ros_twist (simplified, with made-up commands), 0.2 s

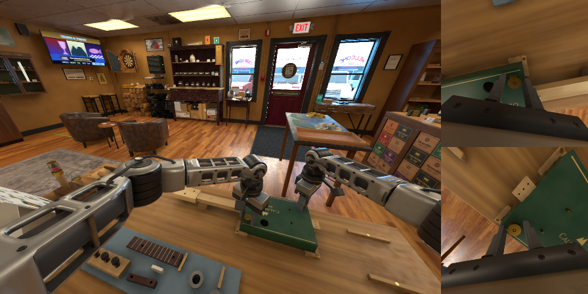R 596 -224 63, 0 0 -100, -75 66 0, 35. L 498 -14 65, 0 0 -100, 56 83 -1, 35. Base. Camera 130 17 515, 88 16 -44, 18 -98 0

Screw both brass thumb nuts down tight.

right_twist: {linear: {x: 0.000, y: 0.000, z: 0.000}, angular: {x: 0.00, y: 0.00, z: 1.88}}
right_gripper: {position: 0.035}
left_twist: {linear: {x: 0.000, y: 0.000, z: 0.000}, angular: {x: 0.00, y: 0.00, z: 1.88}}
left_gripper: {position: 0.035}
cmd_vel: {linear: {x: 0.000, y: 0.000}, angular: {z: 0.00}}
